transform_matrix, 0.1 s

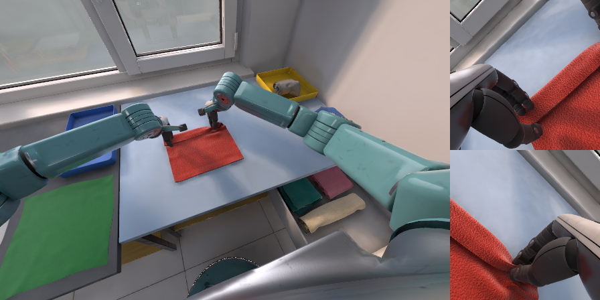R 653 -142 730, -12 4 -99, 99 6 -12, 0, tips 15 37 126, 21 52 126, 5 52 126. L 625 35 740, -2 -5 -100, -100 3 1, 23, tips 15 -28 124, 21 -66 126, 4 -67 125. Base. Head -20 54. Camera 202 -25 1205, 55 -20 -81, -34 -94 0
right matrix: -0.054 0.991 -0.121 0.653 0.997 0.059 0.043 -0.142 0.050 -0.118 -0.992 0.730; gripper: 0.000; thumb: 0.015 0.037 0.126; index: 0.021 0.052 0.126; middle: 0.005 0.052 0.126
left matrix: -0.028 -0.999 -0.016 0.625 -0.998 0.029 -0.052 0.035 0.053 0.015 -0.998 0.740; gripper: 0.023; thumb: 0.015 -0.028 0.124; index: 0.021 -0.066 0.126; middle: 0.004 -0.067 0.125
base: 0.000 0.000 0.000
head: -0.351 0.951

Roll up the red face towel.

right matrix: -0.054 0.991 -0.122 0.653 0.997 0.060 0.044 -0.141 0.050 -0.119 -0.992 0.729; thumb: 0.016 0.058 0.119; index: 0.020 0.038 0.121; middle: 0.005 0.046 0.123
left matrix: -0.041 -0.993 -0.108 0.633 -0.998 0.046 -0.046 0.033 0.051 0.106 -0.993 0.748; gripper: 0.024; thumb: 0.015 -0.027 0.125; index: 0.021 -0.067 0.126; middle: 0.004 -0.066 0.125
